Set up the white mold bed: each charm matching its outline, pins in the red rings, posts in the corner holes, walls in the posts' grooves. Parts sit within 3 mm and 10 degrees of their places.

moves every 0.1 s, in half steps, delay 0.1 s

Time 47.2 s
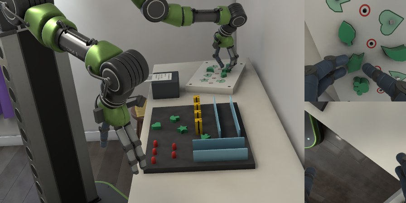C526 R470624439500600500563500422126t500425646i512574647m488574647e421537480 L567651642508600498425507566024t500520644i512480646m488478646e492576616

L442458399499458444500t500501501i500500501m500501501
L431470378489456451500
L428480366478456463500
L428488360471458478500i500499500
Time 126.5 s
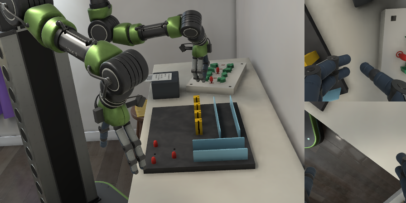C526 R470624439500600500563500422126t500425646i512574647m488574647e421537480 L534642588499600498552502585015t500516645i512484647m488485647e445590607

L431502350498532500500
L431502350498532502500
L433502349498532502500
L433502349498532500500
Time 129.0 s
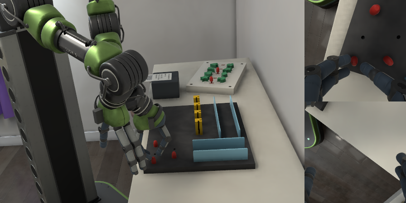C526 R470624439500600500563500422126t500425646i512574647m488574647e421537480 L487654483500600500598500519015t500516645i512484647m488485647e453579563

L502514502
L500522502
L500526500
L498522502
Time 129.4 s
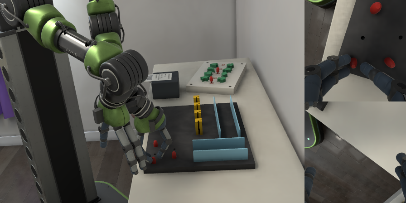C526 R470624439500600500563500422126t500425646i512574647m488574647e421537480 L487657483500600500598500519015t500516645i512484647m488485647e453578562

hold
hold
Lt500496500i500504500m500504500
Li500505500m500505500
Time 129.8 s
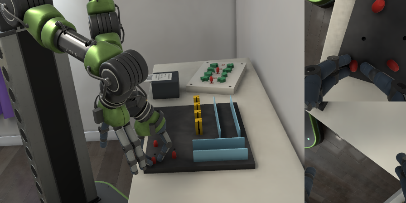C526 R470624439500600500563500422126t500425646i512574647m488574647e421537480 L487659483500600500598500519014t500516645i512485647m488485647e453578561

Lt500495500i500505500m500505500
Lt500495500i500505500m500505500
Lt500495500i500505500m500505500
Lt500501500i500501500m500506500
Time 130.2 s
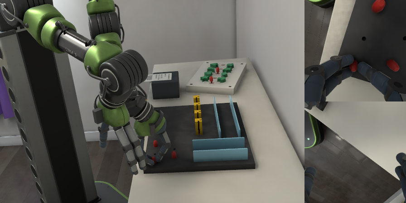C526 R470624439500600500563500422126t500425646i512574647m488574647e421537480 L487659483500600500598500519005t500512646i512489647m488490647e453578561

Lt500498499i500502499m500502499
Lt500495498i500505498m500503498
Lt500490496i500507497m500504497
Lt500490496i500507497m500505497
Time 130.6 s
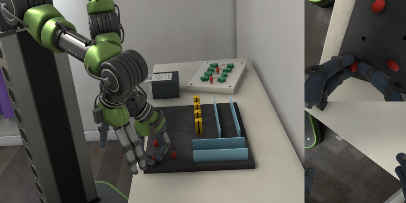C526 R470624439500600500563500422126t500425646i512574647m488574647e421537480 L487659483500600500598500519003t500511645i512490647m488492647e453578561

Lm500505498
L500498502i500507497
L500494502
L500488502
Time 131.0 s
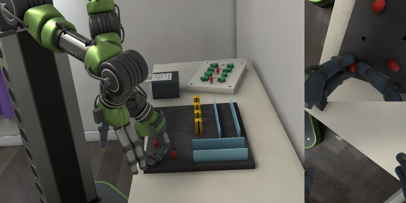C526 R470624439500600500563500422126t500425646i512574647m488574647e421537480 L487659483500600500598500519001t500510645i512490646m488493646e453578561

L498480502
L498474502
L498472502
hold
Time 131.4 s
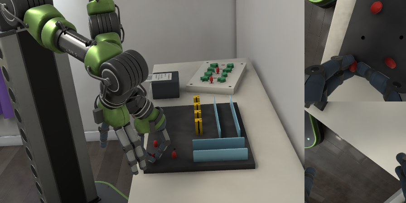C526 R470624439500600500563500422126t500425646i512574647m488574647e421537480 L487656483500600500598500519001t500510645i512490647m488493646e453578562

L500488502
hold
hold
hold
L503480510
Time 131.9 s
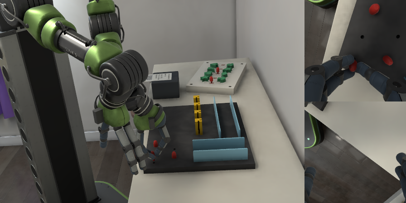C526 R470624439500600500563500422126t500425646i512574647m488574647e421537480 L487654483500600500598500519001t500509645i512490647m488493646e453579563

L507462522500498500500
L521448553
L537446586500496502500
L553454617500494502500
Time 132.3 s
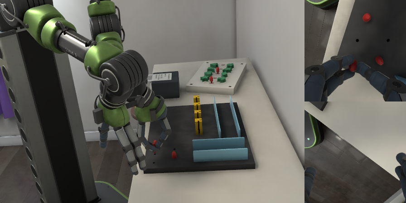C526 R470624439500600500563500422126t500425646i512574647m488574647e421537480 L489648488500600500598500520001t500509645i512490647m488493646e453581567

L560466637500494502500
L564480647500494500500
L565488651502494500500
L567492653502494500500
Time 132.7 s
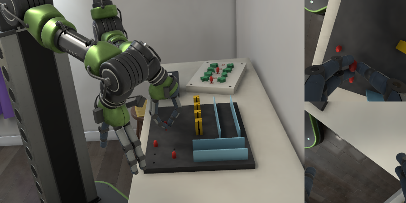C526 R470624439500600500563500422126t500425646i512574647m488574647e421537480 L500643510499600499597501523001t500509645i512490647m488493646e452587585

L567492651502494500500
L567492651502494500500t500493497i500509497
L565492651500494500500
L565492651500494500500
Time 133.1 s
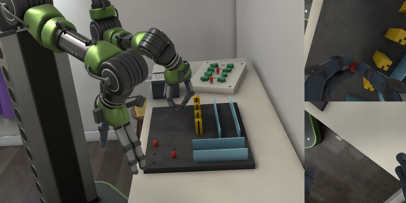C526 R470624439500600500563500422126t500425646i512574647m488574647e421537480 L511642535498600500596502527001t500509645i512490647m488493646e448590601

L565492653502494500500
L565492651502494500500
L567492651502494500500
L567492651502494500500
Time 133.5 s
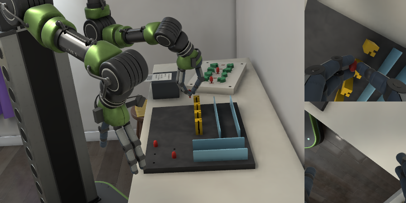C526 R470624439500600500563500422126t500425646i512574647m488574647e421537480 L523641561497600500595503530001t500509645i512490647m488493646e441590610

L567494651502494500500
L567492651502494500500
L567492651502494500500
L567492651502494500500
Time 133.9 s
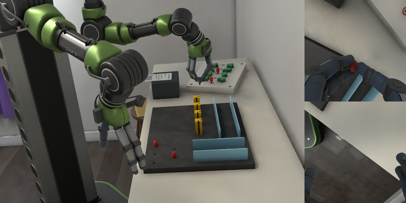C526 R470624439500600500563500422126t500425646i512574647m488574647e421537480 L534639586496600500594504533001t500509645i512490647m488493646e438590610

L567494651500494500500
L569500650
L566512649502496500500
L557534631502494500500
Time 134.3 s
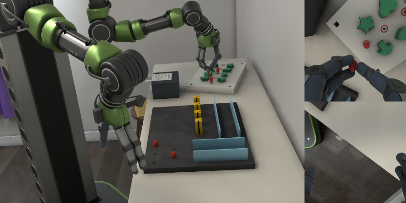C526 R470624439500600500563500422126t500425646i512574647m488574647e421537480 L546639611496600499593504536001t500509645i512490647m488493646e444590607

L546556606
L530564566
L514560533502498500500
L503538510i500509496m500503499
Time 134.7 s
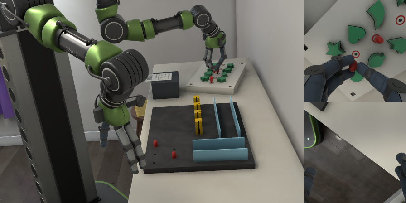C526 R470624439500600500563500422126t500425646i512574647m488574647e421537480 L554648627495600499592505539001t500509645i512490647m488493646e454590608

L498518500
hold
L498500500
hold
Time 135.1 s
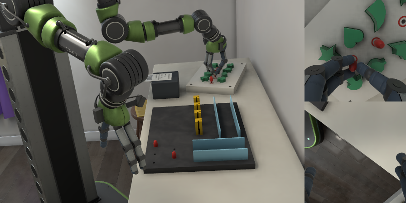C526 R470624439500600500563500422126t500425646i512574647m488574647e421537480 L554652628495600500592504539001t500509645i512490647m488493646e455589609

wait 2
L496498500498500502500
L496502498
L496506498
L496508500
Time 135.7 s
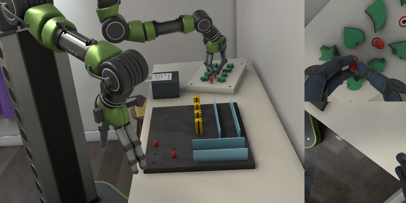C526 R470624439500600500563500422126t500425646i512574647m488574647e421537480 L554652628494600500592505539001t500509645i512490647m488493646e455589609

L498510500
L498510500
L498510500
L496510500
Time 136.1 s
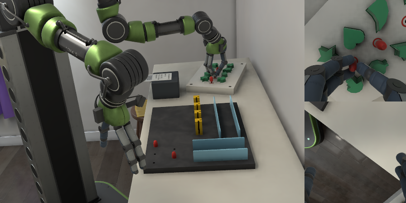C526 R470624439500600500563500422126t500425646i512574647m488574647e421537480 L554654628494600499592506539001t500509645i512490646m488493646e456589609

L498508500
hold
hold
hold
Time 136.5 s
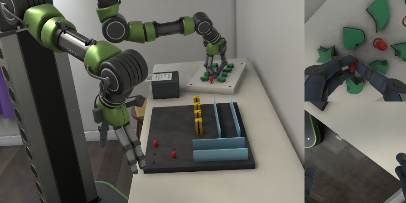C526 R470624439500600500563500422126t500425646i512574647m488574647e421537480 L554654628494600499592505539000t500509644i512490646m488493646e456589609

L496504500t500497499i500505499m500501500
L496502500t500501500i500501500m500501500
Lt500502500i500499500m500498500
L496500500t500503500i500497500m500497500
L498498500t500503500i500496500m500495500
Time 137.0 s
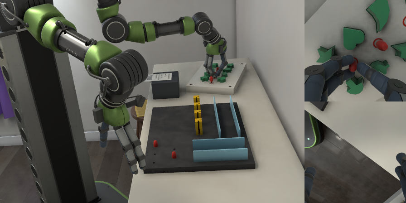C526 R470624439500600500563500422126t500425646i512574647m488574647e421537480 L554654628494600499592506539003t500511645i512489647m488493646e456589609

L498494500t500503500i500496500
L496476498m500496501
L493456490m500498500
L482440459500502498500t500501500i500500499m500497500
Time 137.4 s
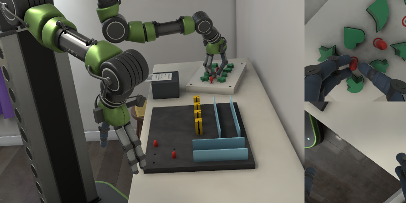C526 R470624439500600500563500422126t500425646i512574647m488574647e421537480 L554653628494600499592506539011t500514645i512485647m488488646e456589609

L470436424500504498500i500501500m500497500
L456450386500506498500t500501500
L448466363500506500500t500501501i500500501
L444484351498506500500
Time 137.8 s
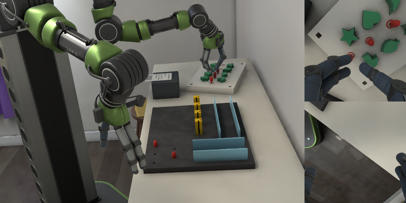C526 R470624439500600500563500422126t500425646i512574647m488574647e421537480 L549643614495600500593504537013t500515645i512485647m488485646e450590607

L441492347498506500500
L441498345498506498500
L441500345500506498500
L441502345498506498500
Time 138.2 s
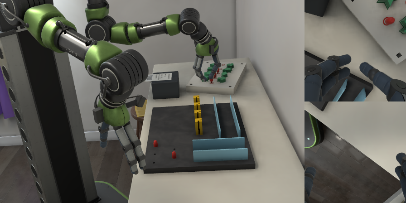C526 R470624439500600500563500422126t500425646i512574647m488574647e421537480 L539642588496600500594504533014t500516646i512485647m488485646e443590608

L441502345498506498500
L441502343498506498500
L441502343498506498500
L441502343498506500500
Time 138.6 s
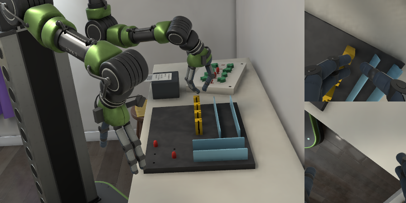C526 R470624439500600500563500422126t500425646i512574647m488574647e421537480 L531642566497600500595502531014t500516646i512485647m488485646e443590608

L441500343498506500500
L441500343500506500500
L441500343500506500500
L441500345498506500500
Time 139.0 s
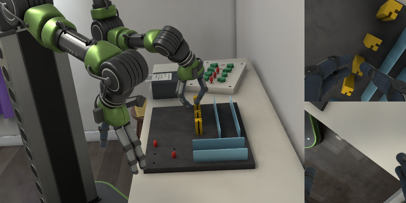C526 R470624439500600500563500422126t500425646i512574647m488574647e421537480 L520643536498600501596501527014t500516646i512485647m488485646e450590601

L443502345498506498500
L441504345498508498500
L443510347
L446524359498506498500
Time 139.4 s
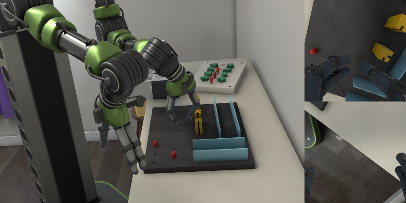C526 R470624439500600500563500422126t500425646i512574647m488574647e421537480 L510644509500600500597500523014t500516646i512485647m488485646e455587586

L453538376498506500500
L465546414
L479546449498504500500
L489532479
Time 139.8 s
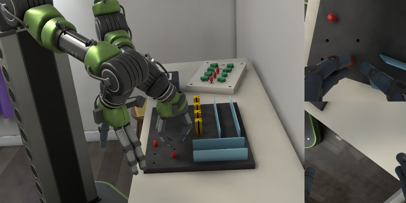C526 R470624439500600500563500422126t500425646i512574647m488574647e421537480 L503650490500600500598500520014t500516646i512485647m488485646e458581568

hold
hold
L500500504500500500500
hold
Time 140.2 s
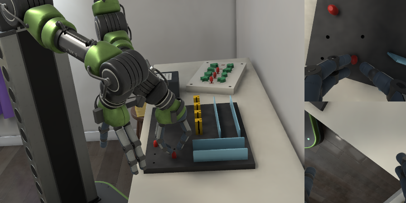C526 R470624439500600500563500422126t500425646i512574647m488574647e421537480 L502653488500600500598500519014t500516646i512485647m488485646e458579565

hold
L500510502
L500520502
L500530502
L498530502
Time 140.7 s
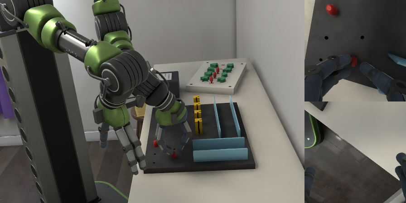C526 R470624439500600500563500422126t500425646i512574647m488574647e421537480 L502655488500600500598500519014t500516646i512485647m488485646e458579565

L498520500
L498510502
Lt500501500
Lt500495500i500505500m500503501
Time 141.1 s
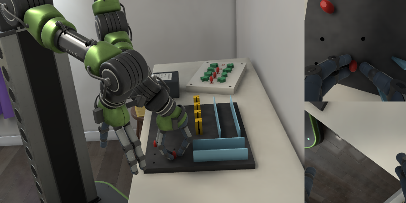C526 R470624439500600500563500422126t500425646i512574647m488574647e421537480 L502659488500600500598500519013t500516646i512485647m488485646e459578564

Li500506500m500504501
Lt500495500m500505500
Lt500494500i500506500m500506500
Lt500499500i500501500m500506500
